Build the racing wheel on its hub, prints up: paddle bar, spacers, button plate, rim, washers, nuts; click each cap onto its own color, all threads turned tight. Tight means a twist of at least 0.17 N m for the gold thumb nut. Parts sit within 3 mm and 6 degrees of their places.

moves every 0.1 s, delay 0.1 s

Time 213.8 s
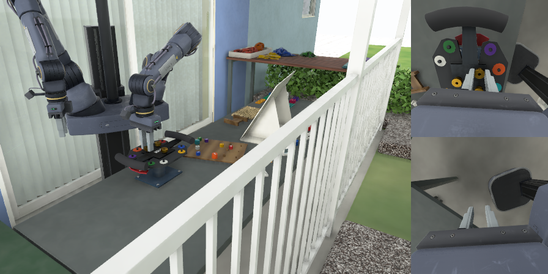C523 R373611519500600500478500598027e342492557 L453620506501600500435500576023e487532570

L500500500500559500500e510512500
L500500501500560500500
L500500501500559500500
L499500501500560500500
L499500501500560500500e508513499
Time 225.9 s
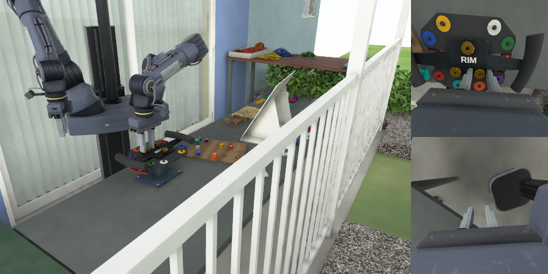C523 R373611519500600500478500598027e342492557 L453620506500600501461501408032e492539570

L500500501500441500468e494489501
L500501501499442500500
L500501501499445500500
L500500501500464500500e495493501
L500500501500485500500
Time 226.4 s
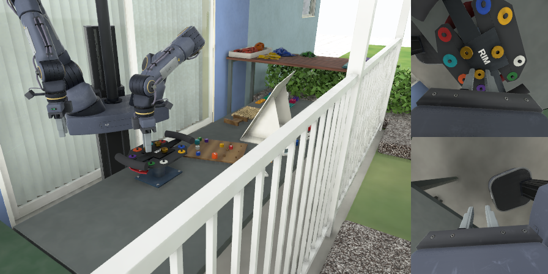C523 R373611519500600500478500598027e342492557 L453620506500600500551500414023e488534570

hold
hold
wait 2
L500500501500523500500
L500500501500546500500e507509500
L500500501500559500500
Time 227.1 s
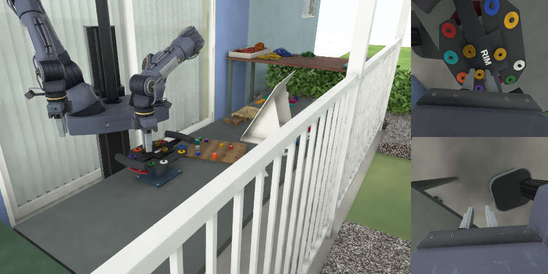C523 R373611519500600500478500598027e342492557 L453620506500600500522500403023e490536570

L500500501500559500500e508512499
L500500501500560500500
L500500501500560500500e507512499
L500500501500558500500
L500500501500560500500e505511499
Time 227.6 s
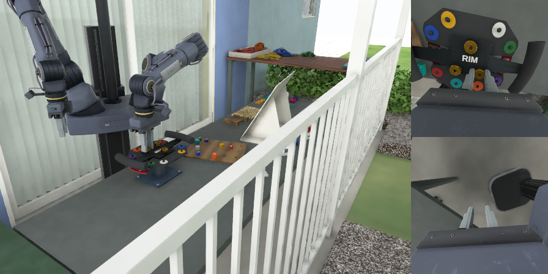C523 R373611519500600500478500598027e342492557 L453620506500600500435500424023e493542570

L500500501500559500500
L500500501500560500500e505512499
L500500501500560500500
L500500501500559500500
L500500501500559500500e504509500
